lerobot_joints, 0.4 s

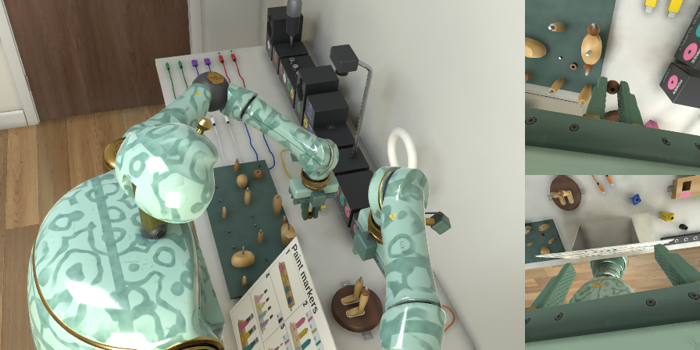R joints 136 33 -101 103 -94 115 -150, 412 -131 455, 0 0 -100, 0 -100 0, 110. L joints 92 49 -103 98 110 -88 -18, 487 263 144, 0 0 -100, 100 -8 0, 16. Torso joints 338. Base. Camera 1 -619 1322, 26 64 -72, 94 -33 4
{"right_j1.pos": 136.0, "right_j2.pos": 32.8, "right_j3.pos": -100.9, "right_j4.pos": 102.8, "right_j5.pos": -94.1, "right_j6.pos": 115.2, "right_j7.pos": -150.4, "right_grip.pos": 100, "left_j1.pos": 92.4, "left_j2.pos": 48.9, "left_j3.pos": -103.1, "left_j4.pos": 98.4, "left_j5.pos": 110.4, "left_j6.pos": -88.4, "left_j7.pos": -17.8, "left_grip.pos": 15, "t1.pos": 337.9, "forward.pos": 0.0, "left.pos": 0.0, "turn_left.pos": 0.0}

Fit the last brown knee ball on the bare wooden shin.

{"right_j1.pos": 135.9, "right_j2.pos": 32.9, "right_j3.pos": -100.9, "right_j4.pos": 102.9, "right_j5.pos": -94.1, "right_j6.pos": 115.1, "right_j7.pos": -150.3, "right_grip.pos": 100, "left_j1.pos": 94.6, "left_j2.pos": 33.4, "left_j3.pos": -103.3, "left_j4.pos": 90.9, "left_j5.pos": 114.3, "left_j6.pos": -89.9, "left_j7.pos": -9.8, "left_grip.pos": 0, "t1.pos": 338.6, "forward.pos": 0.2, "left.pos": -0.2, "turn_left.pos": 0.0}
